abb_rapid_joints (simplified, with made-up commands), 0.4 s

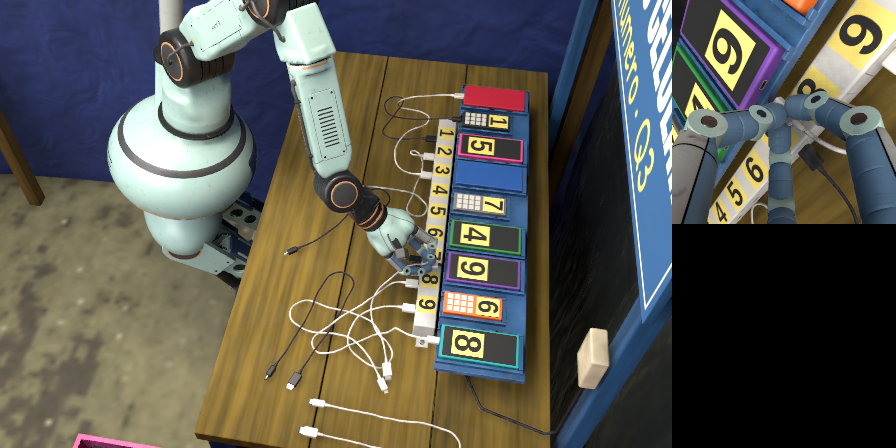R joints 59 34 115 111 35 39, 364 -443 81, 66 -23 -72, -68 21 -70, 4, tips 0 -6 143, 12 3 145, -12 3 145. Torso joints 243. Base. Camera 81 -1226 1232, 8 61 -78, 99 -15 -1
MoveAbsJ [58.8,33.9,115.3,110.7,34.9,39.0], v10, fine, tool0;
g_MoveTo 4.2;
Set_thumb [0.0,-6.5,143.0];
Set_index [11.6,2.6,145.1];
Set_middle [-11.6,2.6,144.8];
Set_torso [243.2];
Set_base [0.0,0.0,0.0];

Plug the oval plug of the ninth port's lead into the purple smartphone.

MoveAbsJ [58.2,33.3,113.9,106.4,32.3,45.1], v50, fine, tool0;
g_MoveTo 0.0;
Set_thumb [0.0,-6.6,142.9];
Set_index [2.0,1.0,140.5];
Set_middle [-2.0,1.1,140.3];
